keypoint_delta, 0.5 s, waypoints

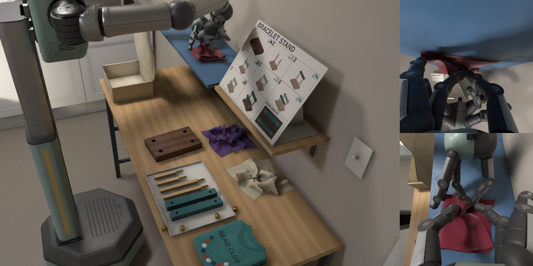R 58 712 1628, -24 78 58, 91 -2 41, 30, tips 0 -24 145, 23 97 134, 0 23 146, -23 102 129. L 59 746 1661, 32 58 -75, 92 0 39, 0, tips 0 7 145, 23 -80 144, 0 -5 148, -23 -84 143. Base. Camera 1113, 2 61 79, 100 -3 0

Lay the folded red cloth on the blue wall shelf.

R510469480496499497505499501t500500500i500506495m500500500r500501500 L500500500t500490495i500502501m500518491r500495497 B500500500
